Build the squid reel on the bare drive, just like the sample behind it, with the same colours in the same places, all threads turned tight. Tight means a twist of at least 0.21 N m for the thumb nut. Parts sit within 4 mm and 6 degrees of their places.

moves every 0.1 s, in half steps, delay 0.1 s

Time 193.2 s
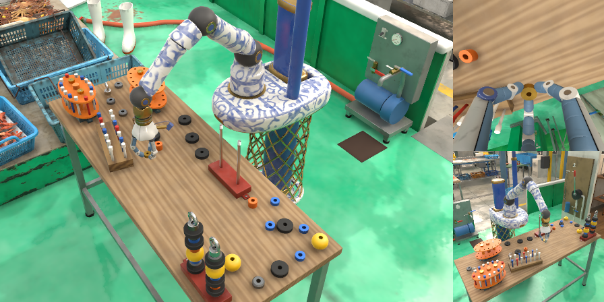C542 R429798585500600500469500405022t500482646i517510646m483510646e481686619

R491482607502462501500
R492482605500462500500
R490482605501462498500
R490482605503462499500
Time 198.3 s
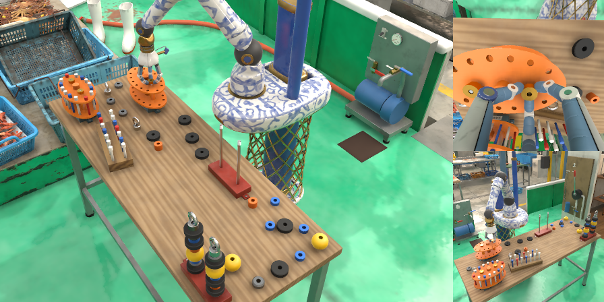C542 R421793695500600500500500400022t500482646i517510646m484511646e474674674

R499500502500616500500
R499500502500616500500
R499500502500616500500
R499500502502616501500
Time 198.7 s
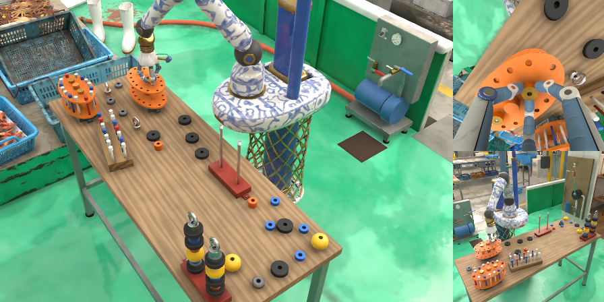C542 R421793694501600500426501432022t500482646i518510646m484511646e472675667

R498500504501616503500e488510462
R498500504501616503500
R498500504502616501500
R498500504500616500500i484496494m510491494
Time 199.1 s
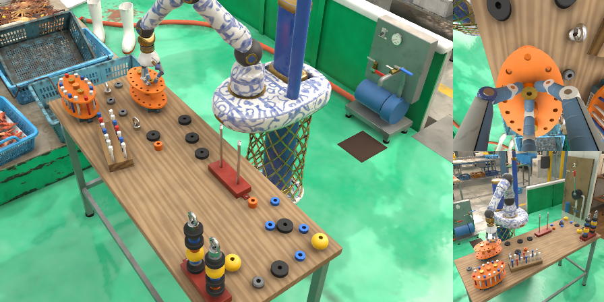C542 R421793694500600500400500509022t500482646i518509646m485510645e470676660

R498500504499616502500
R498500504501616503500
R501500503502616501500e488522458
R501500503502616501500
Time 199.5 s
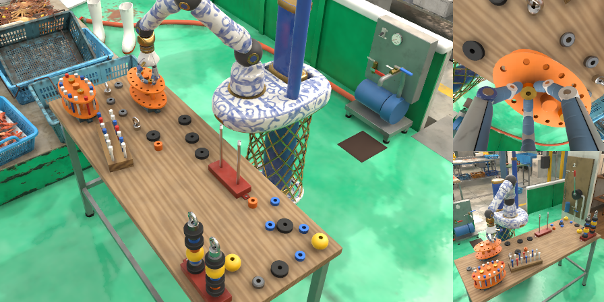C542 R421793694501600500439500579022t500481646i517508646m484509645e468679653

R498500504501616503500
R498498504501616503500
R499498502499616502500t501511495i486497494m512494494e485530459
R499500502499616502500
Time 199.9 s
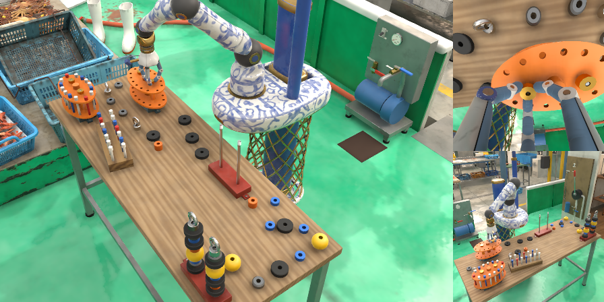C542 R421793694500600500517500598022t500480646i516509646m483508646e466684645

R499500502502616501500
R498498504502616501500t501510496i488495494m514494494
R498498504501614503500
R499498502499614502500e487536468
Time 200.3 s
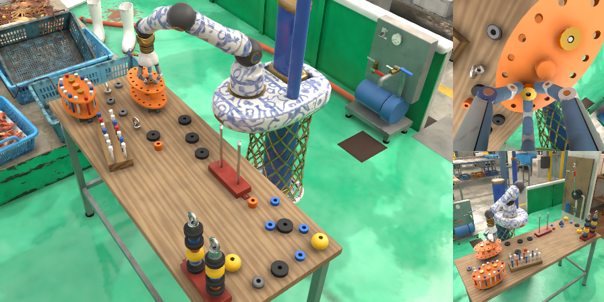C542 R421793694501600500578499562022t500481646i515510646m482509646e463691637

R499500502499608502500t500507497i491496496m511495495
R499500502500570500500t500502499i497498499m504498499
Rt500499500i500499500m499499500
R499500502500502500500t500498500i500501500m498500500
